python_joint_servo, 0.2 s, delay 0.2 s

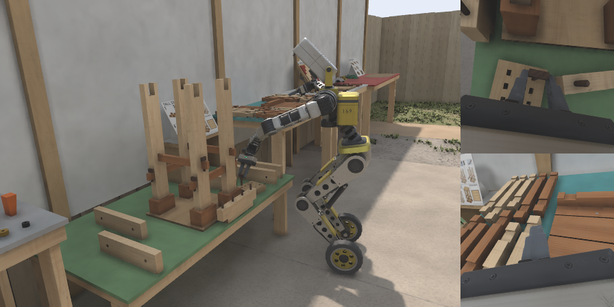R joints -15 79 47 43 -60 72 -68, 385 -739 482, 92 12 -37, 13 -99 2, 0. L joints 69 8 -110 59 -126 82 -47, 524 158 118, 22 52 -82, 92 -40 0, 31. Torso joints 246. Base. Camera -104 2093 846, 33 -90 -28, -94 -32 -5
right.servo_j([-0.256, 1.382, 0.824, 0.746, -1.046, 1.249, -1.191])
right.gripper.move(0.000)
left.servo_j([1.204, 0.143, -1.925, 1.031, -2.201, 1.427, -0.826])
left.gripper.move(0.031)
torso.move(0.246)
base.move(0.000, 0.000, 0.000)

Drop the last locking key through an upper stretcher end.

right.servo_j([-0.257, 1.381, 0.827, 0.747, -1.048, 1.249, -1.190])
left.servo_j([1.242, 0.175, -1.913, 1.083, -2.162, 1.451, -0.894])
left.gripper.move(0.000)
